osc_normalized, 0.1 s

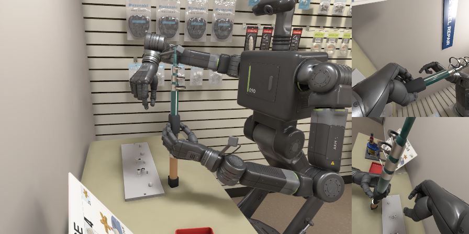R 524 -45 1095, -6 4 -100, 74 67 -1, 13, tips 15 27 125, 15 67 126, 6 43 74, -10 40 66, -21 39 59. L 466 30 1031, 2 -91 40, -100 -3 -1, 28, tips 15 -22 125, 20 -65 126, 5 -66 125, -12 -65 122, -28 -62 109. Base. Camera 750 646 1285, -40 -86 -31, -91 42 2

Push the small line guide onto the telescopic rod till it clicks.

[0.024, -0.023, -0.134, -0.002, 0.003, 0.112, 0.73, 0.000, 0.000, 0.000, 0.000, 0.000, 0.000, 0.000, 0.000, 0.000, 0.000, 0.000, 0.000, 0.000, 0.000, 0.000, 0.000, 0.000, 0.000, 0.000, 0.000, 0.000, 0.73, 0.000, 0.000, 0.000, 0.000, 0.000, 0.000, 0.000, 0.000, 0.000, 0.000, 0.000, 0.000, 0.000, 0.000, 0.000, 0.000, 0.000, 0.000]
